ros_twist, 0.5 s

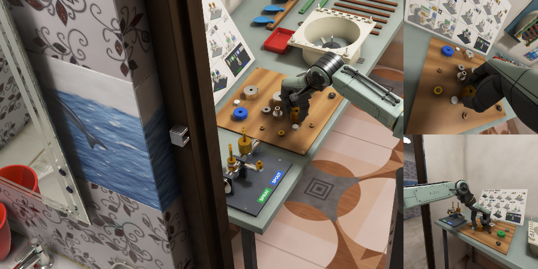R 384 361 29, 0 -1 -100, 82 57 0, 28, tips 20 32 148, 31 79 150, 8 79 150, -13 48 76. Camera -1084 283 1347, 71 18 -68, 15 -98 -10

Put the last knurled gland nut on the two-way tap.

twist: {linear: {x: -0.038, y: 0.022, z: 0.128}, angular: {x: 0.01, y: 0.01, z: 0.06}}
gripper: {position: 0.013}
thumb: {thumb_x: 0.000, thumb_y: 0.000, thumb_z: 0.000}
index: {index_x: -0.001, index_y: -0.003, index_z: -0.001}
middle: {middle_x: 0.000, middle_y: -0.002, middle_z: 0.000}
ring: {ring_x: 0.000, ring_y: 0.002, ring_z: -0.009}
